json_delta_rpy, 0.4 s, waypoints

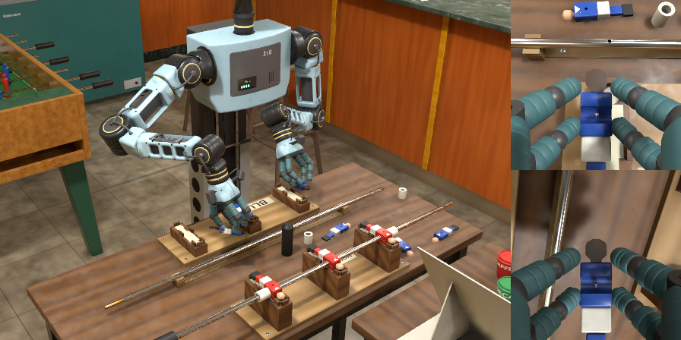R 465 -333 972, 30 14 -94, 92 24 32, 22, tips 19 -19 131, 19 19 131, -19 20 131, -19 -20 131. L 342 6 944, 62 1 -78, 1 -100 0, 21, tips 19 19 131, 19 -19 131, -19 -20 131, -19 20 131. Base. Camera 1655 -1146 1922, -71 52 -48, 59 80 0

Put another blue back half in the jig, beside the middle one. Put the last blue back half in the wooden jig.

{"right": {"position": {"x": -48.0, "y": -55.0, "z": 16.5}, "rotation": {"roll": 18.1, "pitch": 4.7, "yaw": -50.3}, "thumb": {"thumb_x": 0.0, "thumb_y": -0.2, "thumb_z": 0.0}, "index": {"index_x": 0.0, "index_y": 0.3, "index_z": 0.4}, "middle": {"middle_x": 0.0, "middle_y": -9.0, "middle_z": -2.0}, "ring": {"ring_x": 0.0, "ring_y": 8.9, "ring_z": -3.0}}, "left": {"position": {"x": -5.0, "y": -6.7, "z": -7.4}, "rotation": {"roll": -0.3, "pitch": 0.4, "yaw": -0.3}, "thumb": {"thumb_x": 0.0, "thumb_y": 0.2, "thumb_z": 0.0}, "index": {"index_x": 0.0, "index_y": 0.0, "index_z": 0.6}, "middle": {"middle_x": 0.0, "middle_y": 7.6, "middle_z": -2.5}, "ring": {"ring_x": 0.0, "ring_y": -8.2, "ring_z": -2.1}}, "base": {"forward": 0.2, "left": 0.0, "turn_left": 0.0}}
